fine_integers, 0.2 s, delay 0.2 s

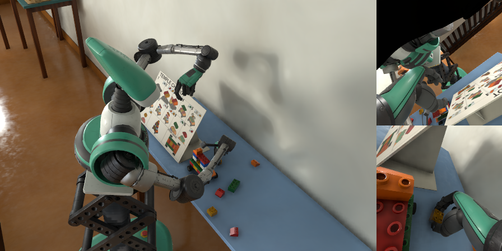R 459 186 17, 0 -1 -100, 4 100 -1, 29, tips 15 21 125, 24 65 126, 6 66 126, -10 40 66, -21 39 59. L 299 280 334, -1 -1 -100, 90 44 -1, 42, tips 15 -18 124, 23 -74 125, 6 -75 125, -10 -40 66, -22 -39 60. Base. Camera 190 -1113 1285, 7 78 -63, 100 -7 3
45874,18607,1656,665,31404,-178,2908,1506,2132,12458,2409,6485,12607,599,6594,12564,-989,4007,6603,-2136,3935,5940,29872,27960,33364,-16633,-26611,144,4169,1485,-1809,12432,2326,-7448,12507,595,-7508,12542,-993,-4025,6579,-2152,-3888,5955,0,0,0

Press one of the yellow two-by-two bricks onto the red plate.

44321,17288,7823,3669,31184,-192,1147,1782,5305,11426,2181,4901,12014,603,5341,11992,-989,4007,6303,-2041,3937,5605,29875,27959,33362,-16633,-26612,145,4209,1499,-1731,12439,2324,-7453,12505,593,-7514,12538,-1001,-3986,6623,-2074,-3954,5964,-7,-8,1
